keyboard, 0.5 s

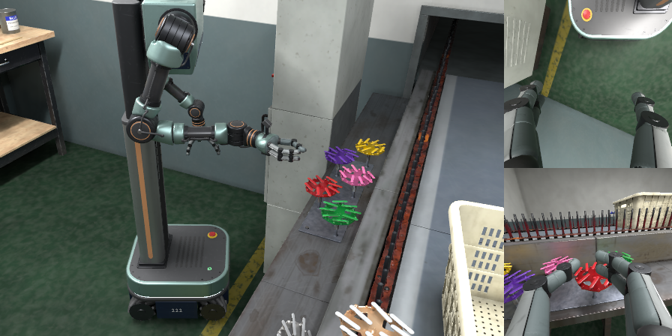R 166 711 1282, 85 0 -53, -53 0 -85, 22, tips 0 -20 146, 12 19 147, -12 19 147. L -209 1095 1956, 10 99 7, -100 10 1, 126, tips 0 75 146, 12 -74 147, -12 -74 147. Base. Camera 1714, 1 52 86, 100 -3 0

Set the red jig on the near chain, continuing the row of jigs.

R> a3 f98 s5
